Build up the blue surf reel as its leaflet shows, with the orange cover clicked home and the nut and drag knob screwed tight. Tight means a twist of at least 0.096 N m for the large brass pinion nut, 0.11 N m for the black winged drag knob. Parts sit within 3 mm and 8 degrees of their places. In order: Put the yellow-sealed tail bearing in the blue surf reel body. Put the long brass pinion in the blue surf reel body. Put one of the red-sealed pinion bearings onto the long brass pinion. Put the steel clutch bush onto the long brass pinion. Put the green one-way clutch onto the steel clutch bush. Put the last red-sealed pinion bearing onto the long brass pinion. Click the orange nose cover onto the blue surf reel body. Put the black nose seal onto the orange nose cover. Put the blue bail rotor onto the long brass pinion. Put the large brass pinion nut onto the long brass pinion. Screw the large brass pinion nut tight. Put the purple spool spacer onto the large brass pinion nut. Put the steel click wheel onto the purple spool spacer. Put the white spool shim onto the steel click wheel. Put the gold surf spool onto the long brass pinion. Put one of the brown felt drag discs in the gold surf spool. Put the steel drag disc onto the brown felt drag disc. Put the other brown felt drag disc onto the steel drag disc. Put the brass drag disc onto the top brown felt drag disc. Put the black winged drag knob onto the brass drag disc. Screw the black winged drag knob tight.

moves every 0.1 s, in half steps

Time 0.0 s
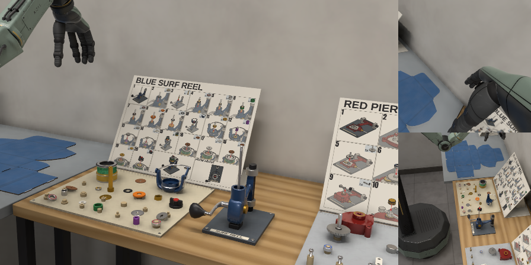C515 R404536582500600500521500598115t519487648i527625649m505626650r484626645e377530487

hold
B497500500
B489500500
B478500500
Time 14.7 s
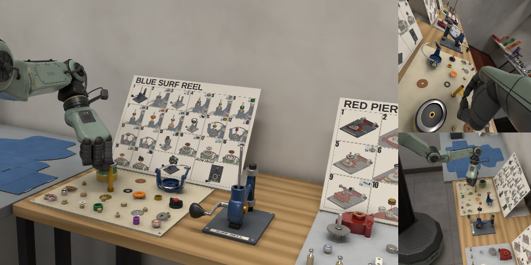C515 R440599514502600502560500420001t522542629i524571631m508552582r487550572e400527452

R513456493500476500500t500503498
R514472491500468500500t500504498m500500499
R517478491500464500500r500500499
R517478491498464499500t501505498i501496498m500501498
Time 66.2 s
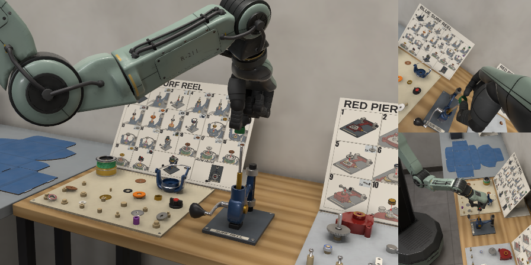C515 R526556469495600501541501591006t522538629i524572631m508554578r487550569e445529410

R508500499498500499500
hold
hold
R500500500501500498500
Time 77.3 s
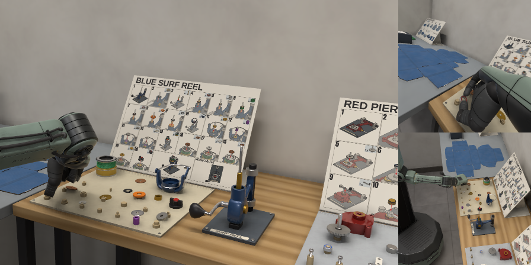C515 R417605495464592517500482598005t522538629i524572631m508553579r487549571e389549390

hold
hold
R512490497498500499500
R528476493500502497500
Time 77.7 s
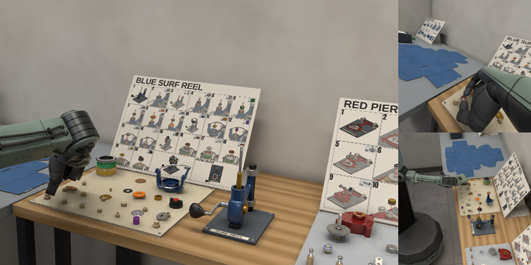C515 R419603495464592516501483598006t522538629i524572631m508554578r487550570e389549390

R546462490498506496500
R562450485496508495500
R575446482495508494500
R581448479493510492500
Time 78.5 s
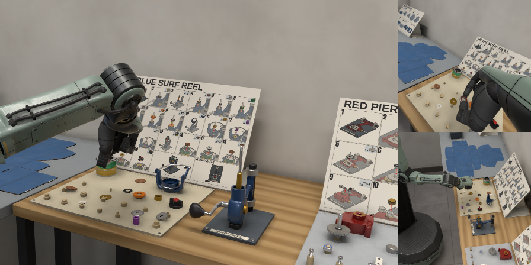C515 R454583486476596515514488598006t522538629i524572631m508554578r487550570e399549397

R590460478494510491500
R590458478494510491500
R590460478493510492500
R590460478493510492500
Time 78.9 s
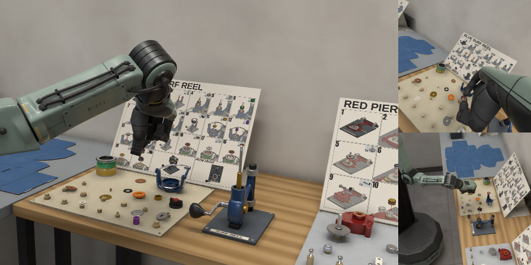C515 R475574482483598513521491597006t522538629i524572631m508554578r487550570e410546402

R590458478494512491500
R590458478494512491500
R590460478493510492500
R590460478494510491500
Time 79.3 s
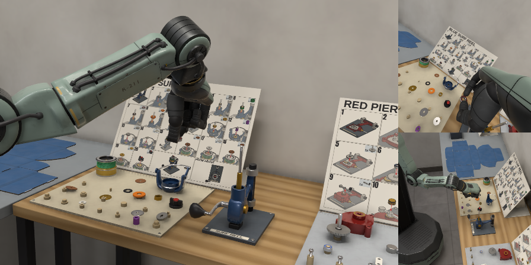C515 R493566477489599510528493596006t522538629i524572631m508554578r487550570e423542406

R590462478494512491500
R591468479494512491500t501504499r500501500
R591478479494512491500
R588486477494510491500
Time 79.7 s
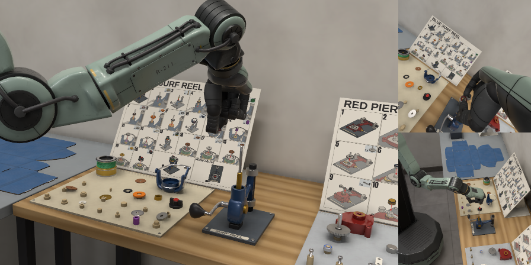C515 R516559472496600507537495593006t523538629i524572631m508554578r487551570e436535408

R573492480496508492500
R554498486496508495500
R530500493498504496500
R514500498498502496500
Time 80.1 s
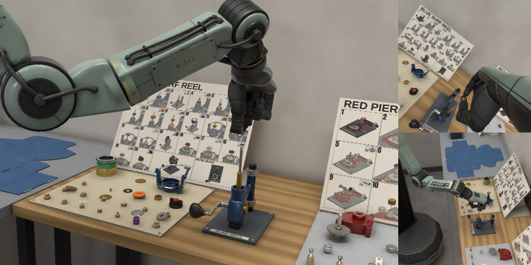C515 R526558469499600505540496591006t523538629i524572631m508554578r487551570e443531409

R506498499
hold
R500500500501500498500
hold
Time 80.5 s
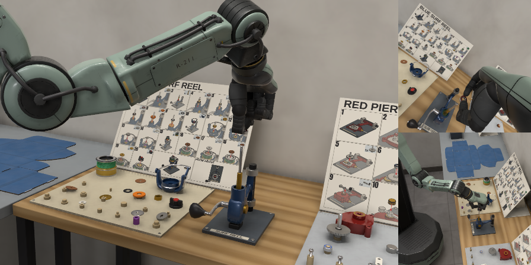C515 R527558469501600505541496591006t523538629i524572631m508554578r487551570e443531409

hold
hold
hold
R500512500497500500500
R500522500496500499500
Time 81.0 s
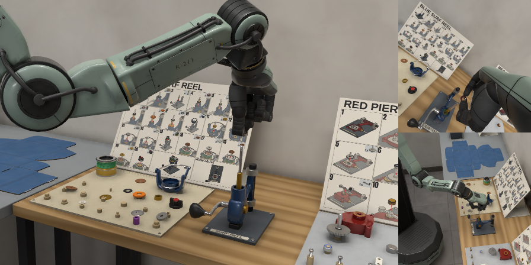C515 R527560469501600503541497591006t523538629i524572631m508554578r487551570e443531409

R500524500496500499500
R500524500
R500520500
R500516500
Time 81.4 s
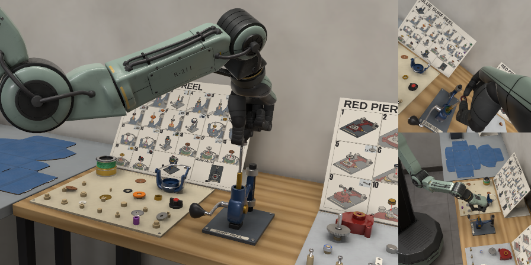C515 R527564469501600502541498591006t523538629i524572631m508554578r487551570e442532409

R500518500
R500522500
R500534500
R500546500
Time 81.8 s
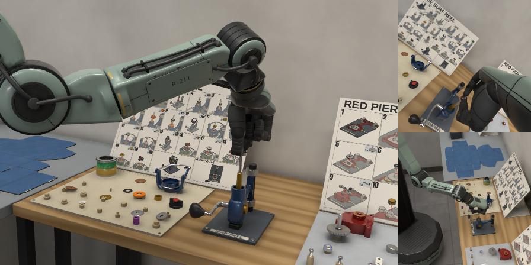C515 R527571469501600502541498591006t523538629i524572631m508554578r487551570e441532409

R498550499
R500542500
R500528500
R500520500
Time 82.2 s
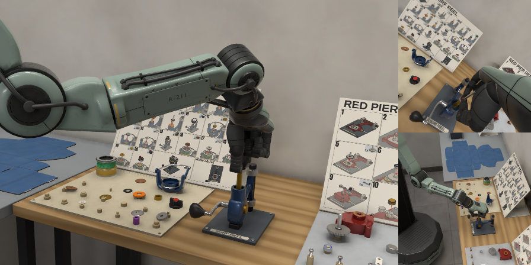C515 R527579469501600502541498591006t523538629i524572631m508554578r487551570e439533408

R498518499
R498520499
R500528500
R500534500
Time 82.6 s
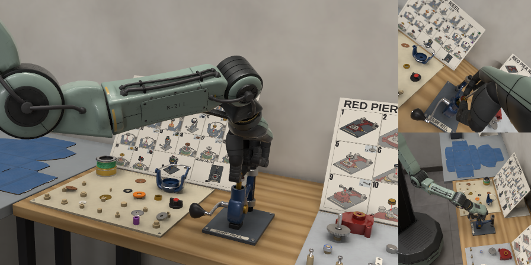C515 R527585469501600502541498591006t523538629i524572631m508554578r487551570e439534408

R500528500
R500516500
R500506500
hold
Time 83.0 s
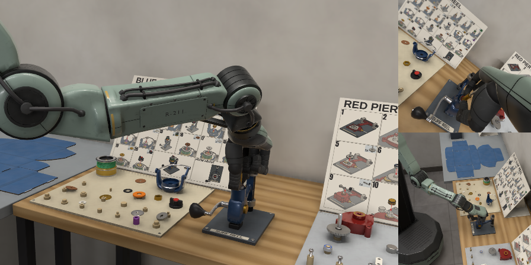C515 R527588469501600502541498591006t523538629i524572631m508554578r487551570e439534408

hold
R500500500t500502499i500498499
Rt500501500i500499500
Rt500499500i500501500
hold
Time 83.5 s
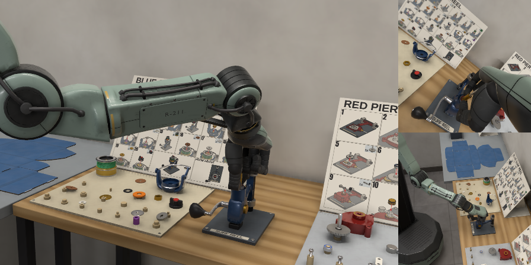C515 R527588469501600502541498591006t523538629i524572631m508554578r487551570e438534408

Rt500498500i500502500
Rt500498500i500504500m500499504r500499504
Rt500499500m500500507r500499506
Ri499502499m500500507r500499506
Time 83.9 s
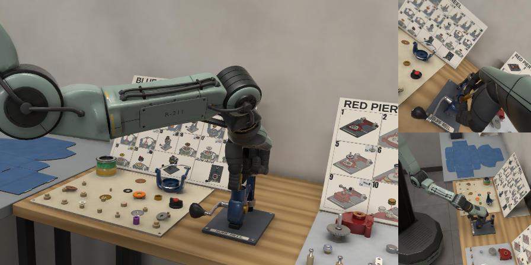C515 R527588469501600502541498591009t523536629i524576631m508553582r487550573e438534408

R500490500m499500507r500499506
R500476500r500499504
R500452500r500499503
R500428500m500500502
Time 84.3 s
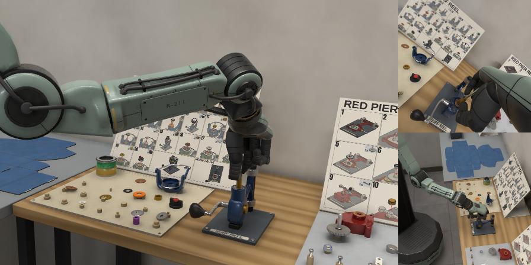C515 R527580469501600502541498591009t523536629i523576630m508553589r487549579e439534408

R498410503
R494402505
R472422517499496502500t500497500i500504500
R442458536499492502500t499496500i499505500
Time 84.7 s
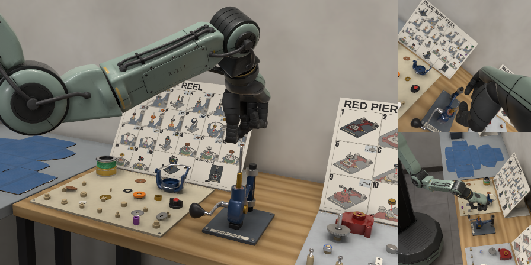C515 R523562472502600502539497592012t523535629i523578630m508553590r487549579e440533409

R422496549499490502500
R418528551499490502500t500498500
R425548548499490502500
R430558545499490502500
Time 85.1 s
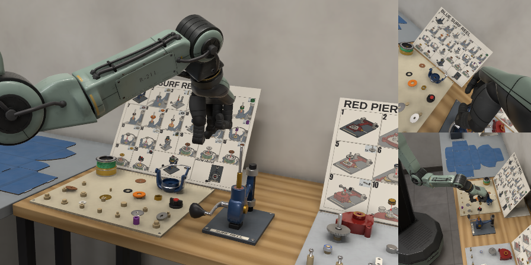C515 R507568481501600501533499594016t522532629i523581631m508553590r487549579e430538411

R431564541499490502500
R430566542500490503500
R432564543502492501500
R432562543500492500500
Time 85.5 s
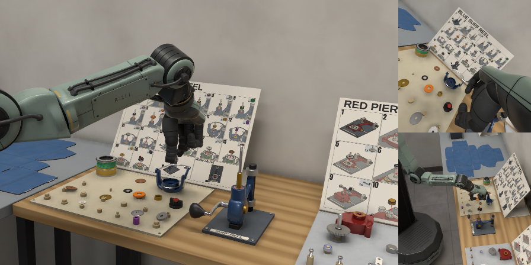C515 R490584492500600500525500597016t522532629i523581631m508553590r487549579e420542411

R431564541500492500500
R431564541500492500500
R434562540500492500500
R439560537502492501500
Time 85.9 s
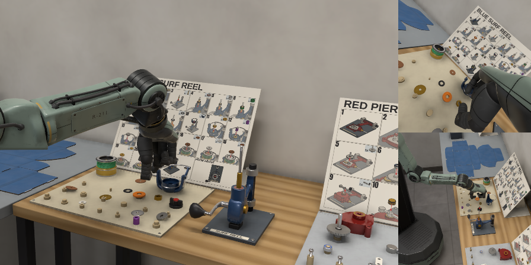C515 R475598501500600499519501598016t522532629i523581631m508553590r487549579e412544411

R453554529502494501500
R472542517503496500500
R487526507
hold
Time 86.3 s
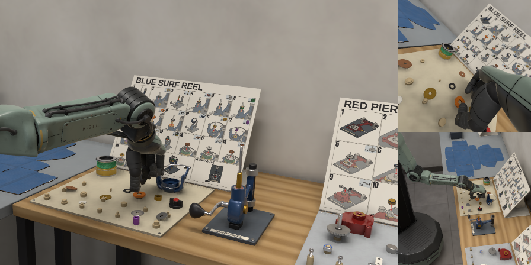C515 R469606504500600500517500599016t522532629i523581631m508553590r487549579e410544411

R500502500500500500500
R500500500
hold
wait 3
R500512500
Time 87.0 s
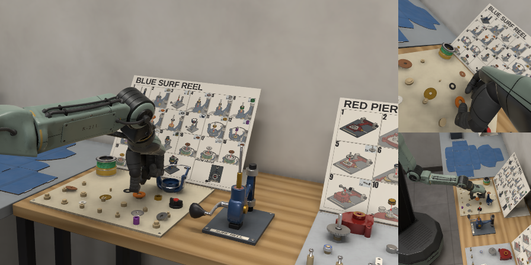C515 R469606504500600500517500599016t522532629i523581631m508553590r487549579e410544411

R500522500
R500522500
R500518500
hold
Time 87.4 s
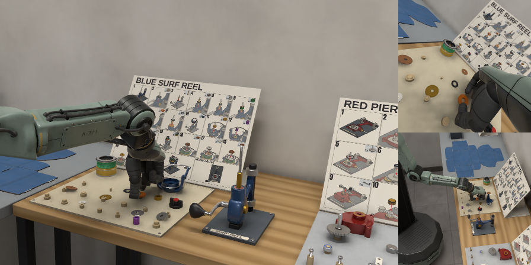C515 R469610504500600500517500599016t522532629i523581631m508553590r487549579e410544412

hold
hold
Rt500504500i501496500
Rt500505500i501495500
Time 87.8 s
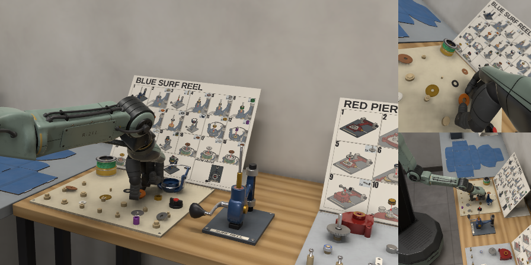C515 R469611504500600500517500599016t522532629i523581631m508553590r487549579e410544412

Ri501495500
Ri501495500
Rt500497500i500495500
Ri500495500
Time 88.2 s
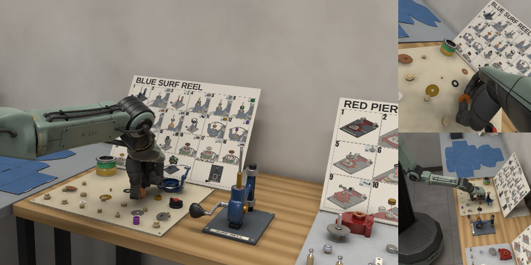C515 R469611504500600500517500599008t522536629i524574631m508553590r487549579e410544412

Ri500495500
Ri501495500
Ri501495500
Ri501495500
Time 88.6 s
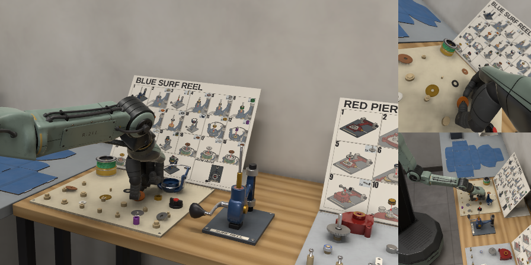C515 R469611504500600500517500599008t522533629i525568631m508553590r487549579e410544412

Ri500495500
Rt500502499i500499499
Rt500505498i500498498m500500497r500500498
Ri500498498m500499496r500500496
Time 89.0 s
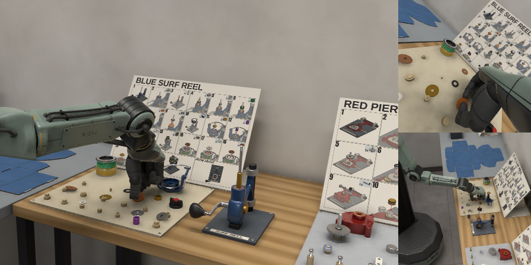C515 R469611504500600500517500599006t523534629i525565630m508553590r487549579e410544412

Rt500504499i500497499
Rt500500501i500501501m500500502r500500502
Rt500502502i500499502
Rt500501501i500500501
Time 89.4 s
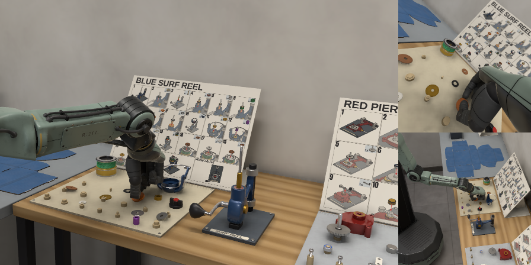C515 R469611504500600500517500599001t523538628i525564630m508552588r487549578e410544412

Rt500504499i501497498m500500498r500500498
Rt500505499i501496498m500500496r500500496
R500500500
R500496500t500504499m500500496r500500497
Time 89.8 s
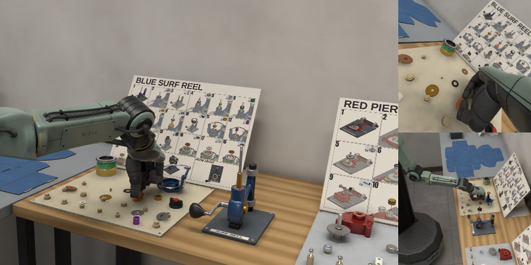C515 R469610504500600500517500599000t523540629i526563631m508552586r487549576e410544412

R500490500i500496498m500500496r500500497
R500484500t500505498i500496498m500500496r500500497
R500480500t500504499i500498499m500500496r500501497
R502474501m500501498
